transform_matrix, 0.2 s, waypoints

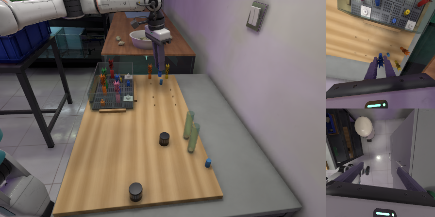R 460 -420 233, 0 0 -100, 0 -100 0, 128. L 488 581 138, 12 9 -99, -57 82 0, 22. Base. Camera 542 -206 486, -3 81 -59, 100 8 6
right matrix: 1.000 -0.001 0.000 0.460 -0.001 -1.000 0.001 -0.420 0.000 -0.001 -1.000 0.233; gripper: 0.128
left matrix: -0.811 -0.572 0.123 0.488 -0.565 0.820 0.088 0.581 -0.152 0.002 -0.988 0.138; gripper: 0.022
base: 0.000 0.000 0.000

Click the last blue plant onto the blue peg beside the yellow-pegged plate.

right matrix: 1.000 -0.001 0.000 0.460 -0.001 -1.000 0.000 -0.420 0.000 0.000 -1.000 0.233
left matrix: -0.885 -0.448 0.126 0.438 -0.443 0.894 0.064 0.579 -0.141 0.001 -0.990 0.152; gripper: 0.000
